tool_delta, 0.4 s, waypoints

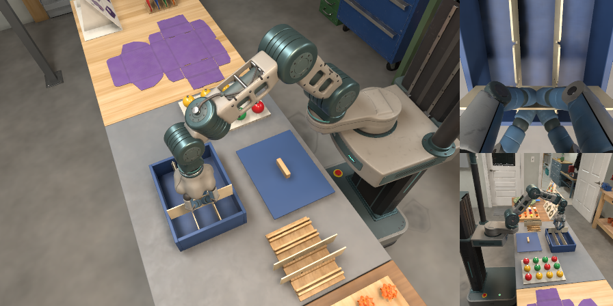R -137 808 414, -1 100 0, 93 1 -38, 4, tips 0 -11 156, 11 0 156, 0 12 156, -12 0 157. Base. Camera 931, -5 82 57, 100 7 0

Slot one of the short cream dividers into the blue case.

R500500527500499500496t500514492i480501488m502479487r523501485 B500500500
